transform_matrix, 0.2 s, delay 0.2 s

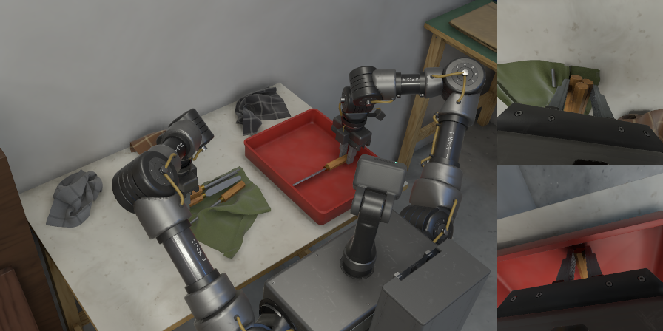R 437 -392 19, 0 0 -100, -100 3 0, 19. L 553 103 40, 0 1 -100, 100 0 0, 40. Base. Camera -388 659 1212, 56 -46 -69, -61 -79 3
right matrix: -0.027 -1.000 -0.003 0.437 -1.000 0.027 0.001 -0.392 -0.001 0.003 -1.000 0.019; gripper: 0.019
left matrix: -0.002 1.000 0.004 0.553 1.000 0.002 0.006 0.103 0.006 0.004 -1.000 0.040; gripper: 0.040
base: 0.000 0.000 0.000

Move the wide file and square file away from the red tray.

right matrix: -0.027 -1.000 -0.003 0.436 -1.000 0.027 0.003 -0.391 -0.002 0.003 -1.000 0.017; gripper: 0.010
left matrix: -0.003 1.000 0.007 0.553 1.000 0.003 -0.005 0.111 -0.005 0.007 -1.000 0.045; gripper: 0.030
